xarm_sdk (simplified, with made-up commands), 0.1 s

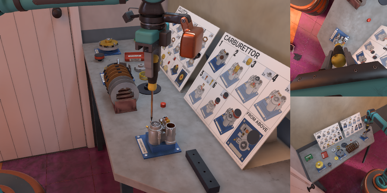R 697 -144 258, 0 0 -100, 63 78 0, 33. Camera 527 -830 581, 18 85 -50, 98 -21 0
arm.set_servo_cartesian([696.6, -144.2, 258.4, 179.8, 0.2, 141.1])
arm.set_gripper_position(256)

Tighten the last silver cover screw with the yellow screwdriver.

arm.set_servo_cartesian([696.7, -143.9, 263.4, 179.9, 0.1, 141.4])
arm.set_gripper_position(181)
